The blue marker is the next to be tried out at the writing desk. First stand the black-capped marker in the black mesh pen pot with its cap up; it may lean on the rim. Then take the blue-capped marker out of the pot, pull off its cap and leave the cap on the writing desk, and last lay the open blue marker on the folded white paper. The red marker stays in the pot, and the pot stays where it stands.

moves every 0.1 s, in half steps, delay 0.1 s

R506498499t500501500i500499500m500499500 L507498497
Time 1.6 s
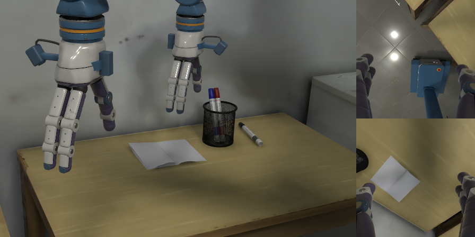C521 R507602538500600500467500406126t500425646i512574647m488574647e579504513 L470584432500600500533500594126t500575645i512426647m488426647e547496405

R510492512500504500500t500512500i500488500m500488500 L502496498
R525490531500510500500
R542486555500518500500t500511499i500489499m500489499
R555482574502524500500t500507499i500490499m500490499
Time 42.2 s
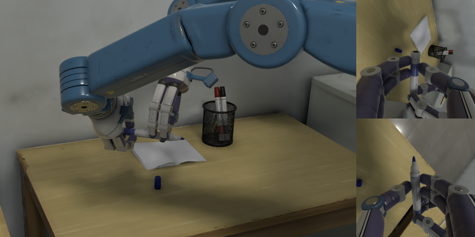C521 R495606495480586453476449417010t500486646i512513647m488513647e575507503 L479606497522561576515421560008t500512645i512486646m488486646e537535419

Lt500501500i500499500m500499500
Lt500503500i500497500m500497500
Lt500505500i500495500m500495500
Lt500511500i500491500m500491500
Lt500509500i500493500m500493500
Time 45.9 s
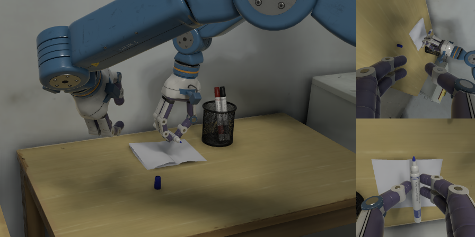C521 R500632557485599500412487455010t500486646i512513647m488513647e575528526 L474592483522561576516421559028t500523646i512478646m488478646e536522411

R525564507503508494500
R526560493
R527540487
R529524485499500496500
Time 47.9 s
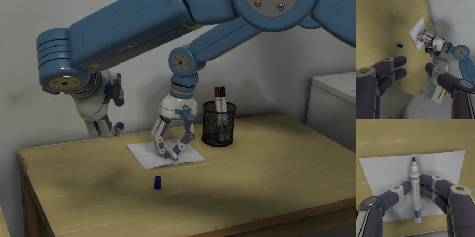C521 R499645561486599503409489459013t500485645i512515646m488515646e574544526 L474592483522561576515421559028t500523646i512478646m488478646e536522411

Rt500493501i500505501
Ri500503500m500502500
Rt500496501i500501500
hold
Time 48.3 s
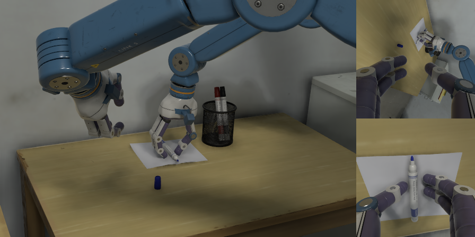C521 R499644561486599504409489459023t500479645i512520647m488520646e574544526 L474592483522561576515421559028t500523646i512478646m488478646e536522411

hold
Rt500499500i500499500
R538506483t500504499i500497499m500497499
R536492484t500507498i500494499m500495499
R531468486497500495500t500507498
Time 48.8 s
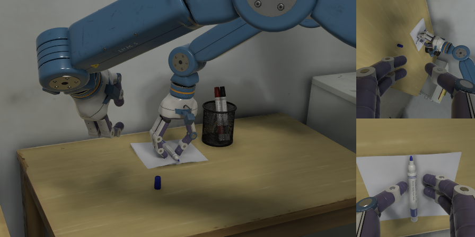C521 R499644561486599503409489459023t500479645i512519646m488520646e574543526 L474592483522561576515421559028t500523646i512478646m488478646e536522411

R531448486497500495500t500498501i500502501m500501501
R531440488m500503501
R533452488497500493500
R531474488
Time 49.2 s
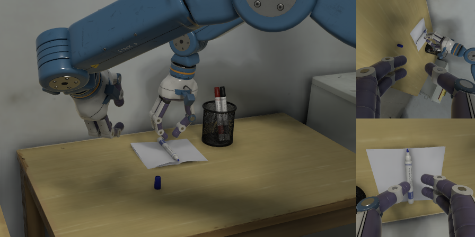C521 R498631561485599504410487459018t500482645i512517646m488518646e575532527 L474592483522561576515421559028t500523646i512478646m488478646e536522411

R529494487
hold
hold
hold
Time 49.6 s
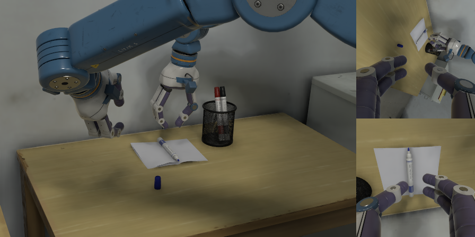C521 R498626561486599503409488459022t500480645i512519647m488519646e575527527 L474592483522561576515421559028t500523646i512478646m488478646e536522411

hold
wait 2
R525512488
hold
hold
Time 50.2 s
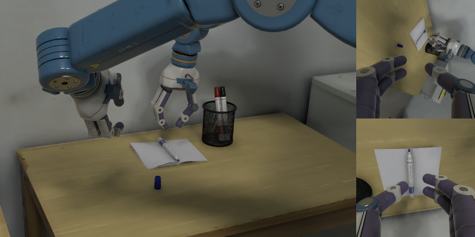C521 R499626561486599503409488459022t500480645i512519647m488519646e575527527 L474592483522561576515421559028t500523646i512478646m488478646e536522411

hold
hold
hold
hold
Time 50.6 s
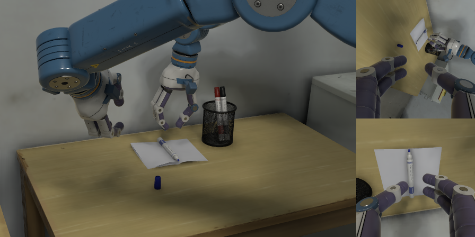C521 R499626561486599503409488459022t500480645i512519647m488519646e575527527 L474592483522561576515421559028t500523646i512478646m488478646e536522411

hold
hold
hold
hold
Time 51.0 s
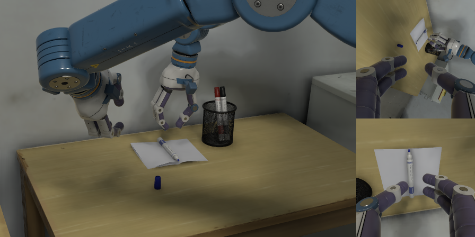C521 R499626561486599503409488459022t500480645i512519647m488519646e575527527 L474592483522561576515421559028t500523646i512478646m488478646e536522411

done
